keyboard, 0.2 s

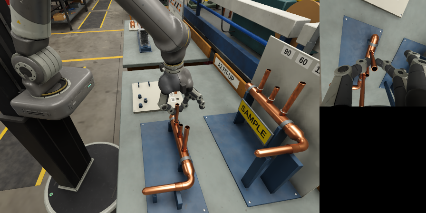R 60 429 478, 10 99 4, 91 -11 39, 8, tips 0 -16 175, 30 95 176, 0 16 177, -30 94 176. Camera 587, -1 66 75, 100 1 0

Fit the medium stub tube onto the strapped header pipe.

> f6 x8
